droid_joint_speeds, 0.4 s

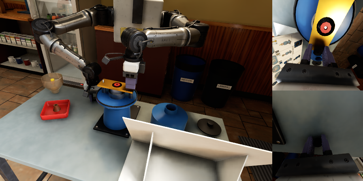R joints 81 44 -114 111 72 -65 -113, 437 -204 16, -1 0 -100, 9 -100 0, 24. L joints 90 10 -89 70 90 -91 143, 606 5 232, 0 0 -100, -99 12 0, 32. Torso joints 258. Camera 1156 25 552, -84 0 -54, -4 100 6

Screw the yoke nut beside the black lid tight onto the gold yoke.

[0.00, 0.00, 0.00, 0.00, 0.00, 0.00, 0.00, 0.86, -0.01, 0.00, 0.02, 0.00, -0.02, -0.01, 0.51, 0.82, 0.000]
